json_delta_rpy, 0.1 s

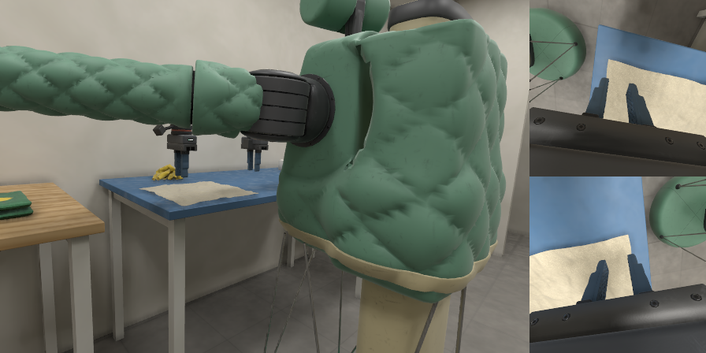R 529 -115 905, -1 0 -100, -100 -1 1, 29. L 515 205 906, 0 0 -100, 100 0 0, 27. Base. Camera -346 670 1040, 71 -69 -14, -69 -72 4

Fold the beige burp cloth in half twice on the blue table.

{"right": {"position": {"x": -1.4, "y": -0.4, "z": -15.1}, "grip": 0.25}, "left": {"position": {"x": -0.9, "y": -0.5, "z": -14.6}, "grip": 0.24}}
